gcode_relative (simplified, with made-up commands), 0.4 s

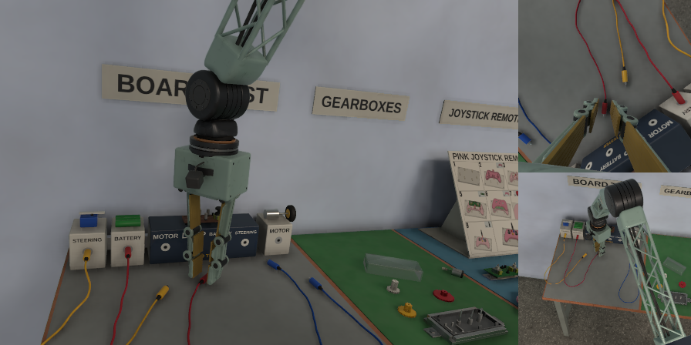R 445 -692 36, 0 0 -100, 71 -70 0, 30. Base. Camera 603 -48 416, -35 -90 -25, -94 34 11

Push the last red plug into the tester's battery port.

G91 G1 X0.1 Y0.0 Z-8.9 A0.1 B0.1 C0.5 S30.4
